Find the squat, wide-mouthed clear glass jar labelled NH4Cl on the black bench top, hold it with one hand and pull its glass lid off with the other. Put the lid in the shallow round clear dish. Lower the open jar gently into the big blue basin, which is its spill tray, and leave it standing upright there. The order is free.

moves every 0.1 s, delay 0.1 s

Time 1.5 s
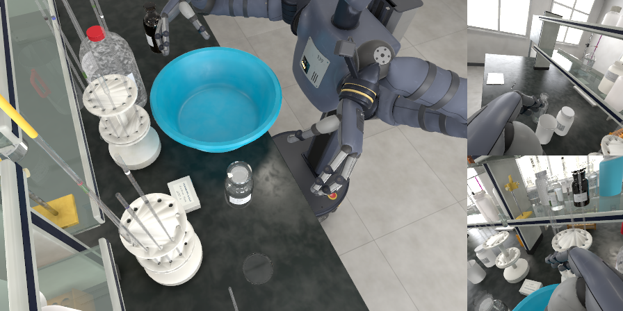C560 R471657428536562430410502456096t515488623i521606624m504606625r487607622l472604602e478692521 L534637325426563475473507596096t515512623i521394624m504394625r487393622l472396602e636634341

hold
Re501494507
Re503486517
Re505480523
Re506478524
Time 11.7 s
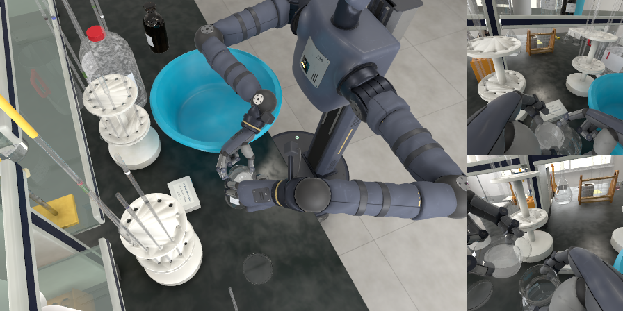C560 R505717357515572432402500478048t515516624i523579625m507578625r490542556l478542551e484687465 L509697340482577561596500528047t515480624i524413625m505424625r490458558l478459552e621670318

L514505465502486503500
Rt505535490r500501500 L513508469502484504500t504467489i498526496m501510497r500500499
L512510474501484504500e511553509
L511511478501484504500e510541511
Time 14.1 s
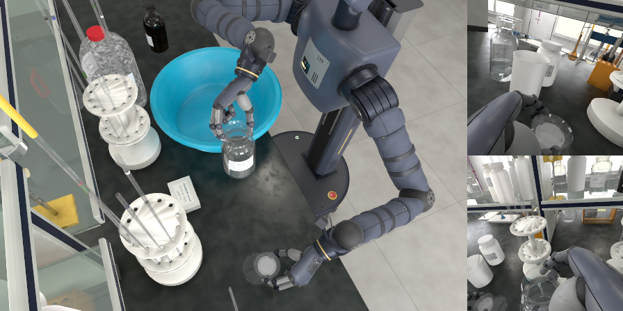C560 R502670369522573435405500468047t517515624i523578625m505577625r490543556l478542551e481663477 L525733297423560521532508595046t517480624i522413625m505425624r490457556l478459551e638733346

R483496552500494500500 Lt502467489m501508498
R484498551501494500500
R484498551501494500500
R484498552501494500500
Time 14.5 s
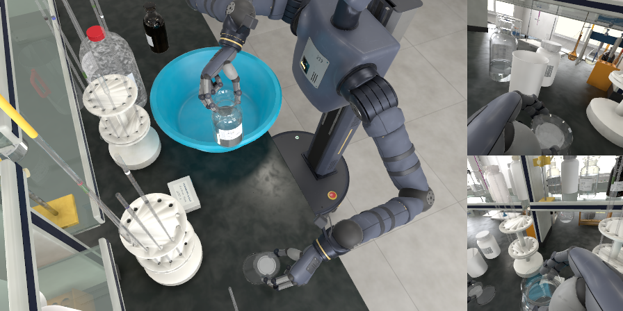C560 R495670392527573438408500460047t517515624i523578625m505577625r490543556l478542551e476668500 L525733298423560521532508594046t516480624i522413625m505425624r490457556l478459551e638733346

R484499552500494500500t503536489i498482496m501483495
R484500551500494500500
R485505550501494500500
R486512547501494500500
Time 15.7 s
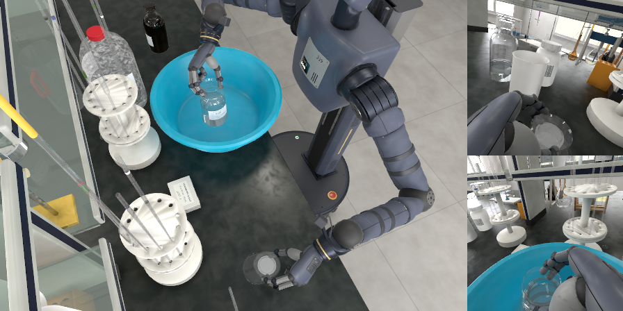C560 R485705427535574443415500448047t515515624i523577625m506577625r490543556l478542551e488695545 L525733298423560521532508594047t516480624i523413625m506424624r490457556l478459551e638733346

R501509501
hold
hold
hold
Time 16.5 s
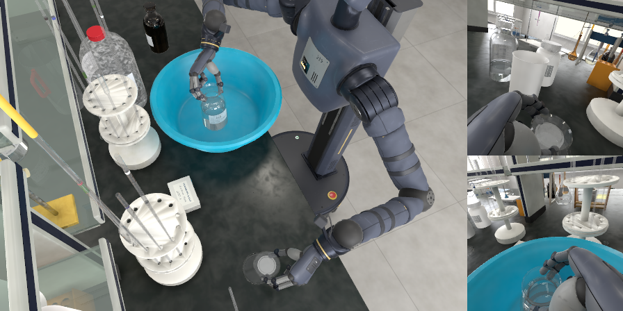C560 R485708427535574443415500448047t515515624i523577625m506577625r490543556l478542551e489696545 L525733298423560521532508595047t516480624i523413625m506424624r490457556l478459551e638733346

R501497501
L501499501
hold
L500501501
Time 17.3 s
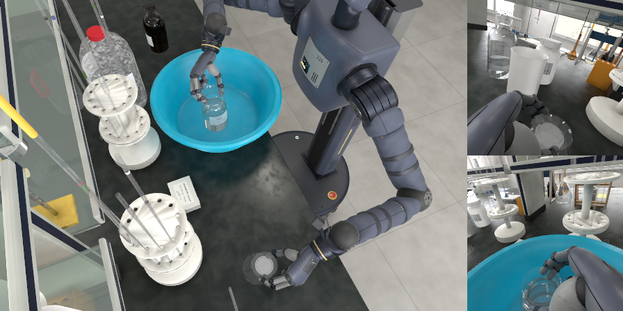C560 R485711427535574443415500448047t515516624i523578625m506577625r490543556l478542551e489698546 L522738298421558522532508595047t515480624i523413625m506424624r490457556l478459551e637735347

R501508501 L493514501500500502500
R501504500 L496510501
R500502501 L499508501
R500502501 L500506501
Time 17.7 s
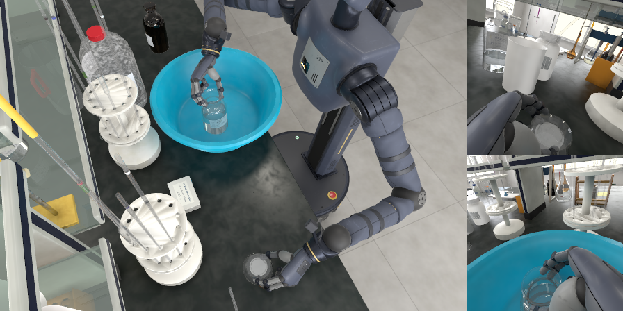C560 R485715427535574443415500448047t515516624i523577625m506577625r490543556l478542551e490700546 L520743299420557522532508595047t515480624i523413625m506424624r490457556l478459551e635738348

hold
L500500500
hold
hold
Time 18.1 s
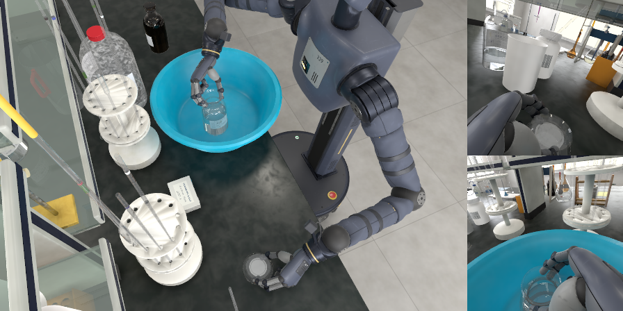C560 R485715427535574443415499448047t516516624i523578625m506577625r490543556l478542551e490700546 L520744299420556522532508595047t515480624i523413625m506424624r490457556l478459551e635738349

R501501501t503527494i498486497m500487497 Lt502475493i498520498m501506499
R501500501t501509499i499495499m500495499 L501498500t500491499i499507500m500502500
R500499501501500499500t500499500i500501500m500501500 Lt500501500i500499500m500499500
Rt500498500i500502500m500502500 Lt500502500i500498500m500498500
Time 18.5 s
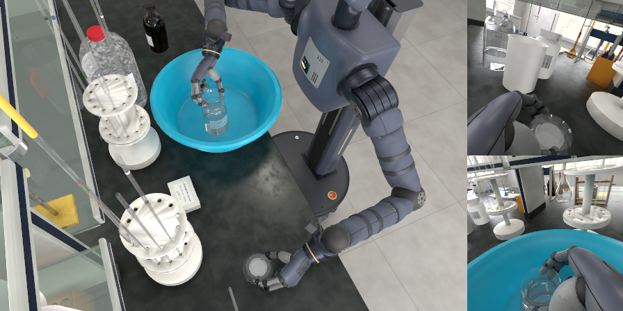C560 R485715427535574443415500448049t516514625i523578625m506578626r490543556l478542551e490700546 L520744299420556522532508595049t515482624i523412625m506424625r490457556l478459551e635738349

Rt500498500i500503500m500503500 L500498501t500502500i500497500m500496500
Rt500497500i500504500m500504500 Lt501503500i499496500m500496500
Rt499489499i500511500m500511500r500498503l501498502 Lt501517500i500489500m500486500r500502503l500501501
R500500500t499483499i500519500m500518500r500499503l500499503 L500498500t501527499i500486499m500479500r500501503l501502505
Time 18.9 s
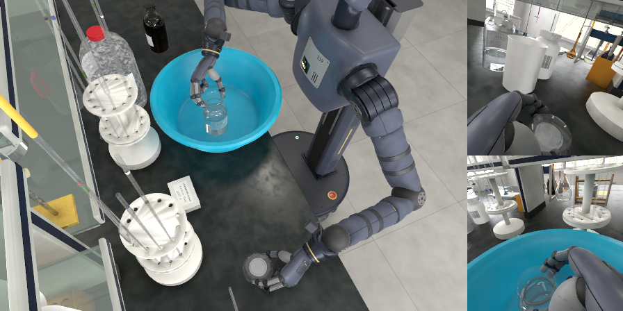C560 R485715427535574443415500448061t516508624i524585626m506584626r490542557l478541552e490700546 L520743299420556522532508595062t515488624i523405625m506417625r490457556l478459551e635738348

Rt499485500i500515500m500516500r500498507l501498506 L500498500t501530496m500479500r500502506l501501504
R500499500i500507499r500499505 L501498500t500515498m500488500r500501503
R498495504r500500504l500500503 L505495499t499502500l500500502
R495489508r500500502l500500502 L509492498t499495502r500500502
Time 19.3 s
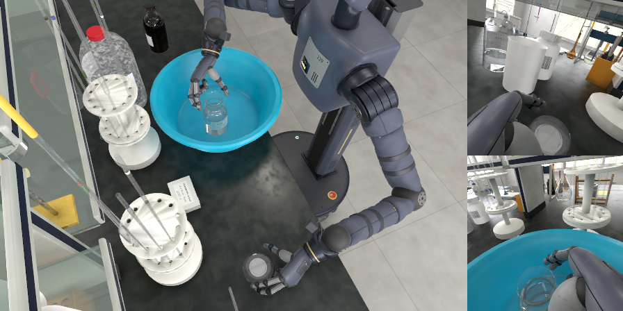C560 R485714427535574443415500448091t515493624i524599625m506599626r490541563l479539557e490699547 L521742298420556522531508595096t515514622i523395624m506397625r490459561l479460556e636737348

R493483511t500501500r500500502l500500502 L513489497i501502501l500500502
R493477513 L516484496l500500502
R492470513 L517479496r500500502
R492465512r500499501 L516475496l500500501
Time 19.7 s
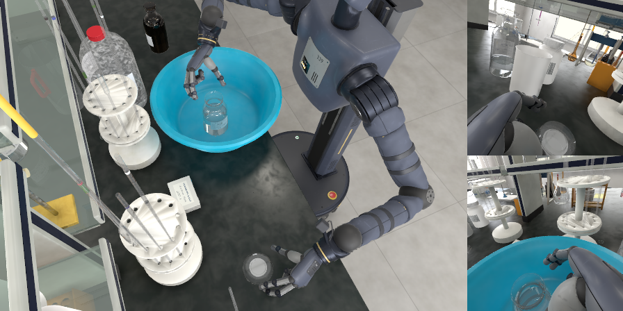C560 R481704433535574443415500448090t515494624i524600625m506600626r490541565l478539559e492694550 L528735297420556521531508595096t515510624i524396625m506397625r490459564l478460558e641733348

R493465511 L515475497r500500502l501500501
R494469509 L513477497
R496477507 L509483498r500501501
R497485504 L505489498
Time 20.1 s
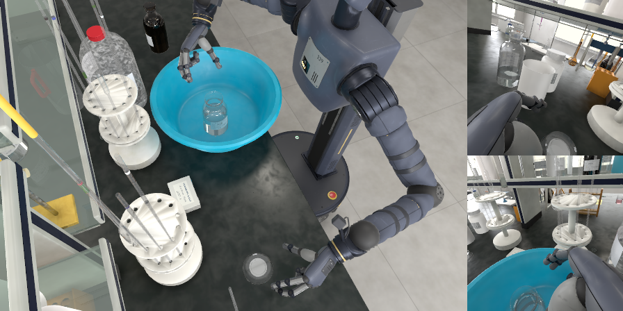C560 R479690437535574443415500448090t515494624i524600625m506600626r490540566l478539559e491689551 L533725295420557521531508595096t515510624i524397625m506397625r490459566l479460559e644729347

R498493502 L502495499
hold
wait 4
R499501500
hold
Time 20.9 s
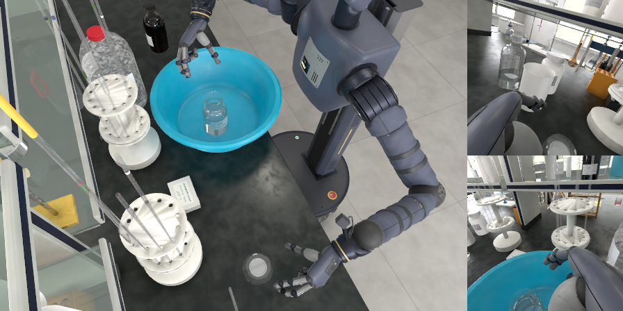C560 R479689438535574443415500448090t515494624i524600625m506600626r490540566l478539559e491688551 L534724295420557522531508595096t515510624i524397625m506397625r490460566l479460559e644729347

hold
L500500500
hold
hold
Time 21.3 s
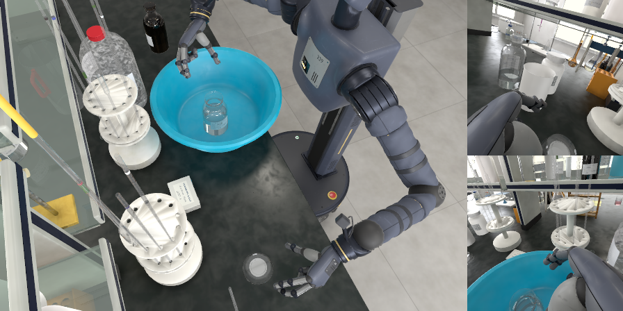C560 R478689438535574443415500448090t515494624i524600625m506600626r490540566l478539559e491688551 L534724295420557522531508595096t515510624i524397625m506397625r490460566l479460559e644729347

hold
hold
L500500500
hold
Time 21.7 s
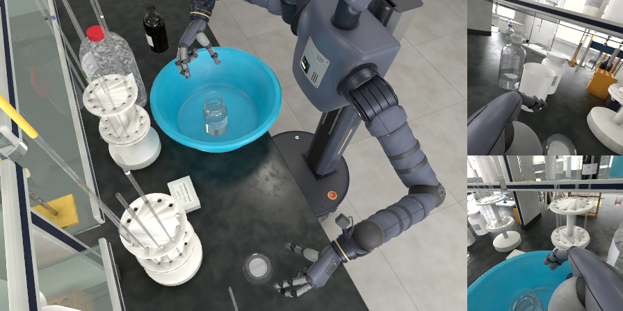C560 R478689438535574443415500448090t515494624i524600625m506600626r490540566l478539559e491688551 L534724295420557522531508595096t515510624i524397625m506397625r490460566l479460559e644729347

done
